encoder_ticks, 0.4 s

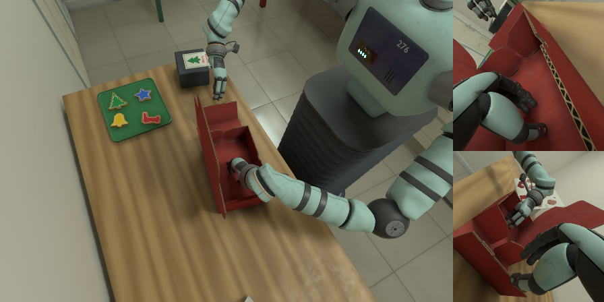R joints 24 76 -37 114 122 -35 -59, 427 -227 105, 32 26 -91, 22 92 34, 23, tips 13 22 104, 18 57 105, 3 57 105. L joints 43 26 -41 85 89 -76 -25, 475 25 16, 9 -5 -99, -6 100 -5, 24, tips 13 -21 104, 18 -58 106, 4 -57 105. Torso joints 295. Base. Camera 680 285 759, -25 -41 -87, -89 44 5
2324,2907,1625,3342,3441,1650,1380,23,13,22,104,18,57,105,3,57,105,2537,2339,1585,3013,3065,1184,1768,24,13,-21,104,18,-58,106,4,-57,105,295,0,0,2048

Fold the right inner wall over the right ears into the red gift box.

2323,2853,1595,3308,3393,1664,1369,11,13,27,104,18,49,105,3,52,105,2530,2334,1587,3004,3064,1194,1751,25,16,-19,106,18,-58,106,4,-57,105,294,0,0,2048
